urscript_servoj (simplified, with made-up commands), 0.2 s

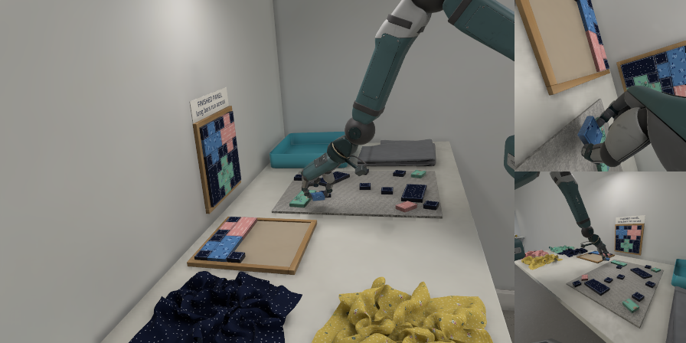R joints 35 44 113 -21 -39, 525 -332 60, -3 -44 -90, 100 -8 0, 19, tips 15 22 124, 15 69 126, 6 44 72. Torso joints 664. Base. Camera 685 837 518, 0 -95 -30, -99 3 -10
servoj([0.6028, 0.7661, 1.9753, -0.3702, -0.6769])
rq_move(203)
set_thumb([0.015, 0.022, 0.124])
set_index([0.015, 0.069, 0.126])
set_middle([0.006, 0.044, 0.072])
set_torso([0.664])
set_base([0.000, 0.000, 0.0000])

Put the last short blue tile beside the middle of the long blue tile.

servoj([0.5189, 0.7758, 1.8956, -0.2479, -0.5246])
rq_move(209)
set_thumb([0.015, 0.024, 0.124])
set_index([0.015, 0.068, 0.126])
set_base([0.000, 0.000, -0.0004])
